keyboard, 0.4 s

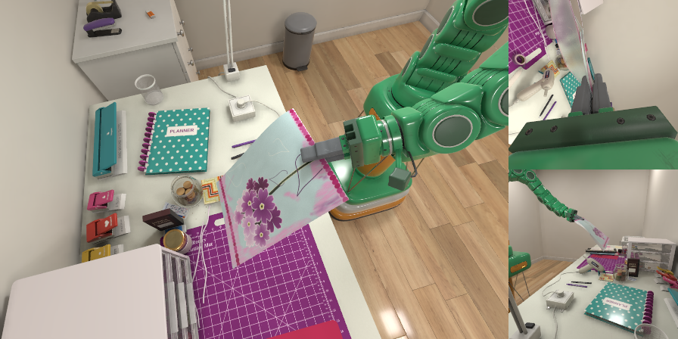R 86 406 228, -93 36 -5, -36 -93 -2, 7. Camera 786, -4 89 45, 100 5 0

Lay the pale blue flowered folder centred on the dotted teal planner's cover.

> a67 w72 e3 x7
